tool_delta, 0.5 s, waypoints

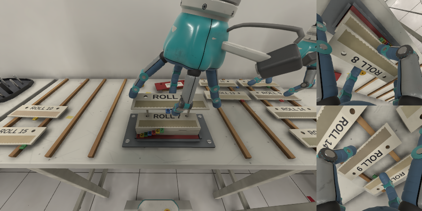R 389 187 293, 0 100 0, 1 0 100, 57, tips 0 -36 123, 94 0 110, 0 35 123, -94 0 110. L 32 132 158, -16 99 0, -1 -1 -100, 42, tips 0 26 123, 86 0 117, 0 -29 123, -79 0 120. Base. Head 0 43. Camera 233, 0 68 73, 100 0 0

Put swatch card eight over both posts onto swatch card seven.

R500500500501499499501t500500500i502500498m500500500r498500498 L501500504500500500486t500493497i500500500m500510497r500500500 B501500500 E500500
